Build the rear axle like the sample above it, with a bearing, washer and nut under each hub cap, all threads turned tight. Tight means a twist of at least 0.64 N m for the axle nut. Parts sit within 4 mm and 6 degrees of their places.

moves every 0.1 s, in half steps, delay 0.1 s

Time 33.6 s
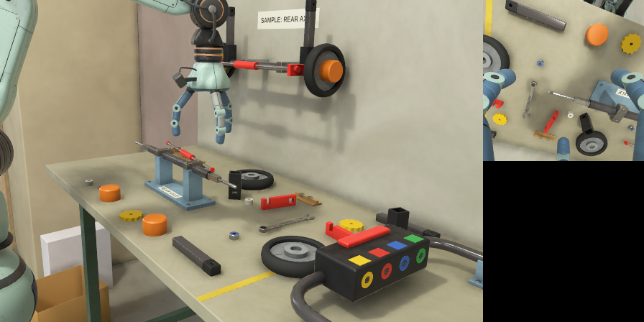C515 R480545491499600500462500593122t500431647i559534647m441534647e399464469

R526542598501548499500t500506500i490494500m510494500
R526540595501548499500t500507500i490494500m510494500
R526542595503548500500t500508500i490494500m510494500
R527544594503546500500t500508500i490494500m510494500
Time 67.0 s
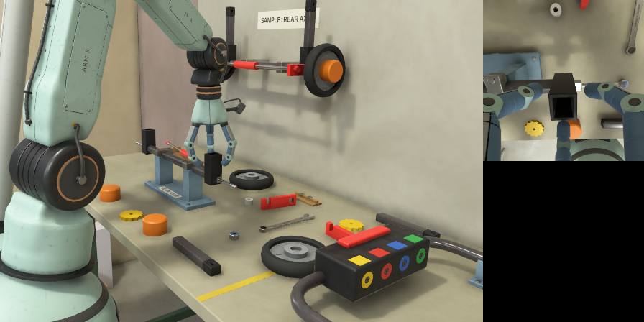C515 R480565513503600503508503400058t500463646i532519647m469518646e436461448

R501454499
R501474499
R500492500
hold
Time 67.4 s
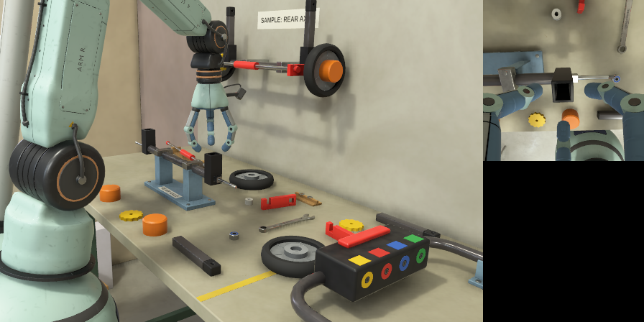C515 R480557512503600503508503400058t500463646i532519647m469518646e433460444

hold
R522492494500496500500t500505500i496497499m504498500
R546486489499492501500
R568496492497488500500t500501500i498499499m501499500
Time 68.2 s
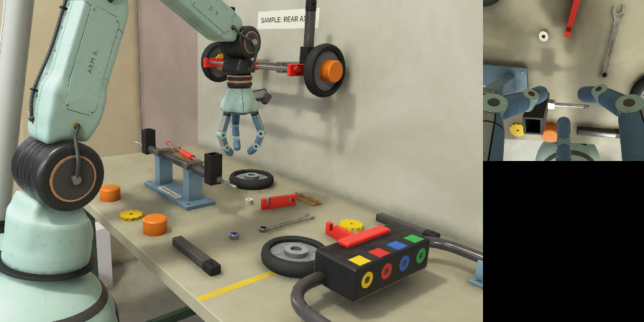C515 R499561514501600501521501402042t500470646i525514645m475515645e442463453

R558572535500486500500
R558572535499486499500
R559572536499484499500
R558570535500484500500
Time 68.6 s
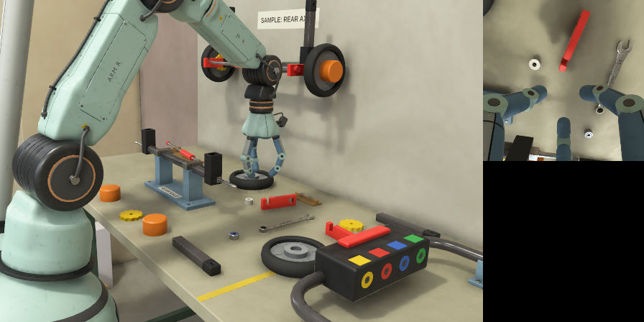C515 R512577521500600500532500405046t500469646i527515647m473516647e455472466

R553566534500486500500
R542552526500490500500
R529536519501492499500
R516518509
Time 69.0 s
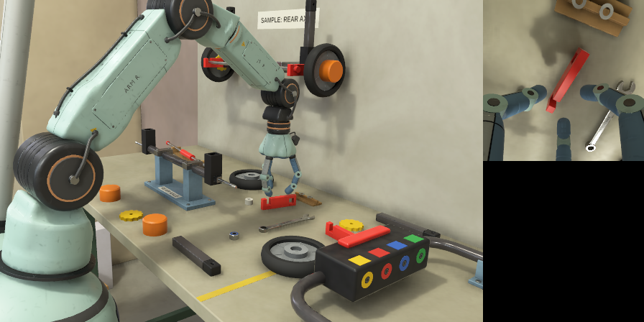C515 R522590528499600499541500409047t500469646i527516647m473516647e467483476

hold
R500500500
R499500501500500500500
hold
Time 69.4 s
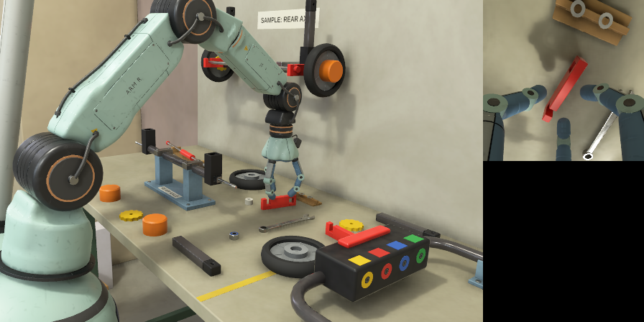C515 R524591528500600500542500409047t500469646i527516647m473516647e469485477

R500502500
R500516497
R498528496
R500530497
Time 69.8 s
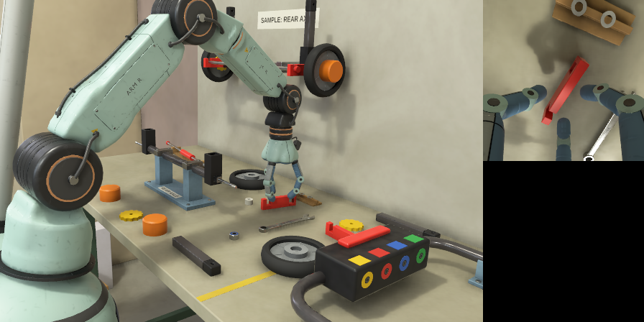C515 R524594528500600500542500409047t500469646i527516647m473516647e469486477

R500522500
R500512500
hold
hold
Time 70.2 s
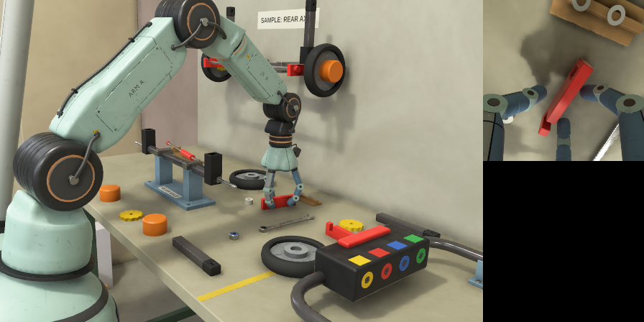C515 R524598528500600500542500409047t500469646i527516647m473516647e470487478

Rt500504500i495497500m505497500
hold
Rt500504500
Rt500504500i495497500m505497500
Rt500504500i495497500m505497500
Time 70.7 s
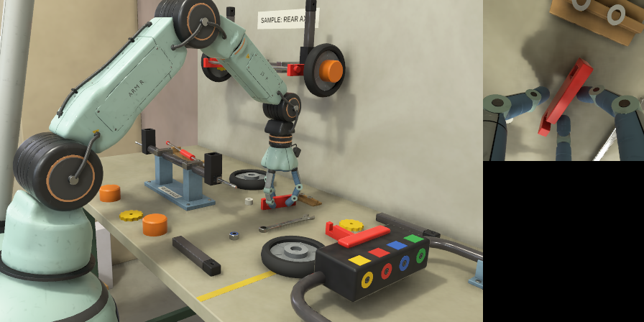C515 R524598528500600500542500409037t500473646i523513647m477514647e470487478

Rt500504500i495497500m505497500
Rt500504501i495497500m505497500
Rt500504501i495497500m505497500
Rt500505500i495497500m505497500
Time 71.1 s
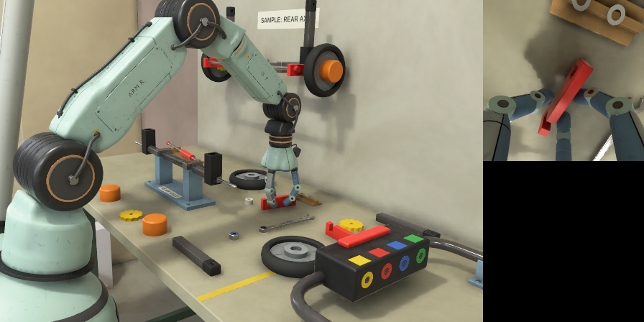C515 R524598528500600500542500409026t500478647i517510647m483510647e470487478

Rt500506500i495497500m505497500
Rt500506500i495497500m505497500
Rt500501500i495497500m505497500
Ri500499499m506496499
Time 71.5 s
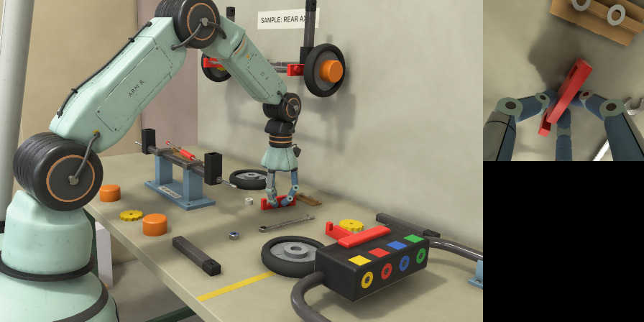C515 R524598528500600500542500409015t500483648i512508648m488508648e470487478

Rm506495499
Ri501500499m506495499
Rt500503499i499499500m504497499
Rt500513494i487492493m513492491
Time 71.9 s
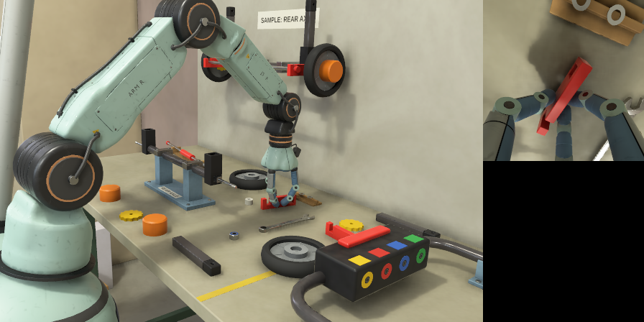C515 R524598528500600500542500409013t500481648i512507647m492506648e470487478

Rt500522488i475486483m523485480
Rt500529483i470483475m529480472
Ri474484478m526481475
Rt500527484i474484477
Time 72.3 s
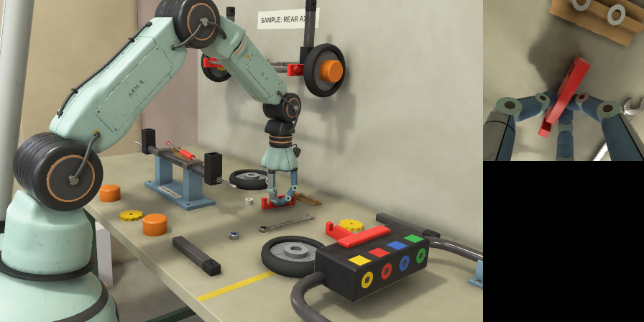C515 R524598528500600500542500409005t500484646i507505645m496506645e470487478

Rm527481474
hold
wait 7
R499478499
R497458492500498500500
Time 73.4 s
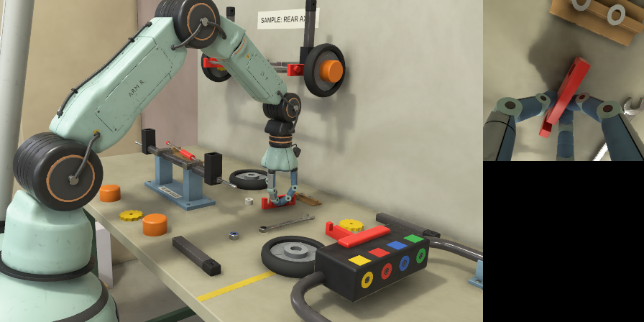C515 R524597528500600500542500409005t500484646i507505645m496506645e470487478

R489454468500496500500
R480458443500492500500
R474460429500490500500
R471462420499488501500
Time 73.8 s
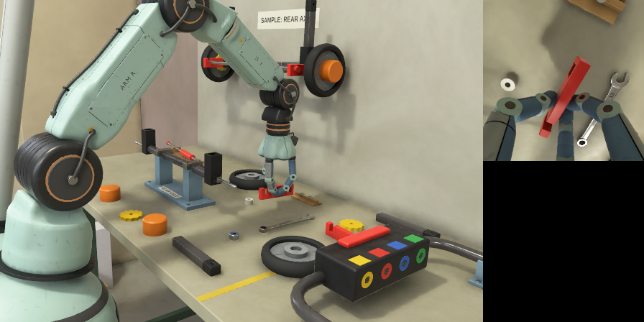C515 R520587519500600501546500411005t500484646i507505645m496506645e465480472

R469464416499488501500
R470464415499488501500
R467464415499488501500
R463464422497488500500
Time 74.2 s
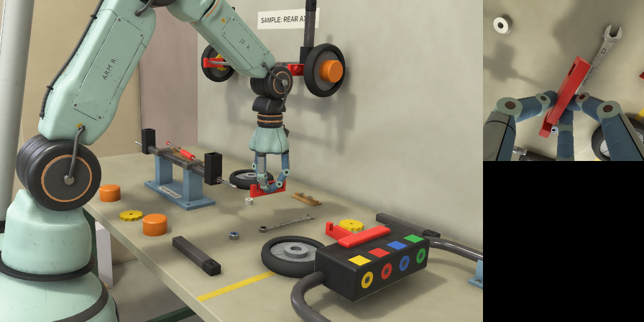C515 R514579501500600501554501416005t500484646i507505645m496506645e456470460

R450468428497492500500
R436474440499494501500
R425480454
R423486469
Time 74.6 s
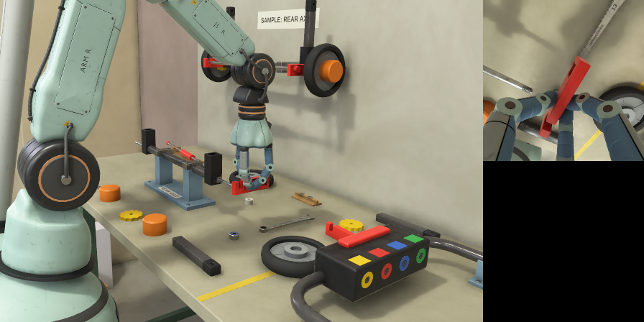C515 R502573486500600500559500419005t500484646i507505645m496506645e442463450

R441502484
R467518497
R486516503
hold
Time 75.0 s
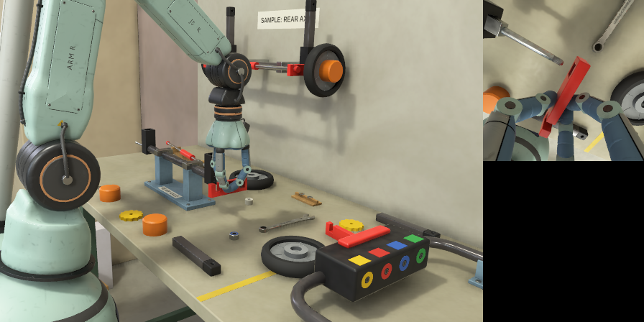C515 R491574483500600500559500419005t500484646i507505645m496506645e433460444

hold
R500500500
R500502500
R496510502506506500500
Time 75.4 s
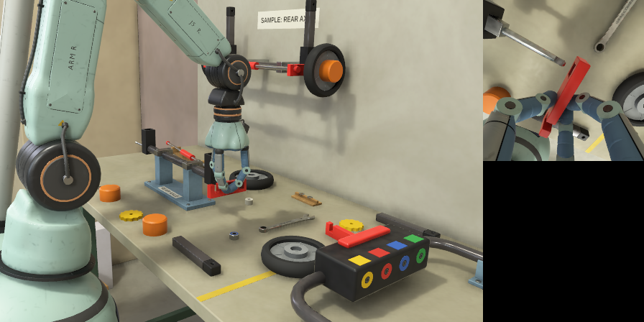C515 R490574483500600500559500419005t500484646i507505645m496506645e433460444

R489516509511510500500
R479512522508508500500
R473504535501504499500
R469500542499502499500
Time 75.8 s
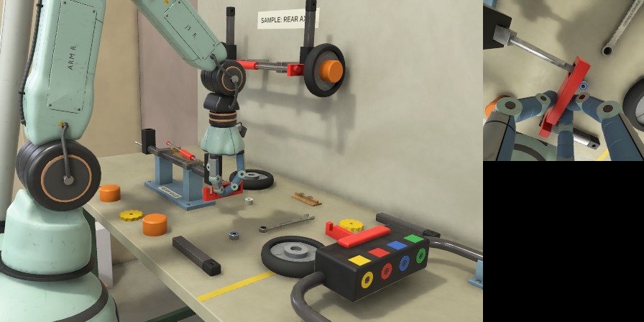C515 R487577487500600505554504416005t500484646i507505645m496506645e432460444

R469498542497502497500
R469498539494504495500
R471498536491506495500
R477498528493506496500
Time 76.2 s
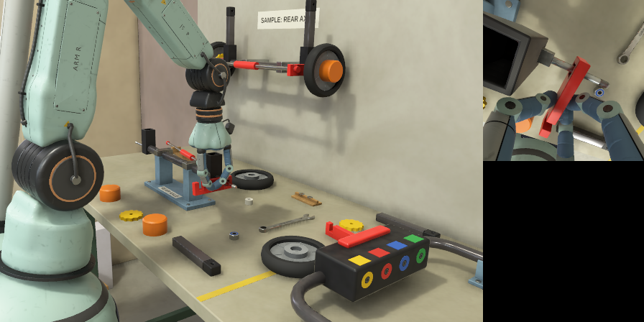C515 R480577495504600501552499415005t500484646i507505645m496506645e433460444

R484498520496504496500
R492500512
R497502509
R503502506
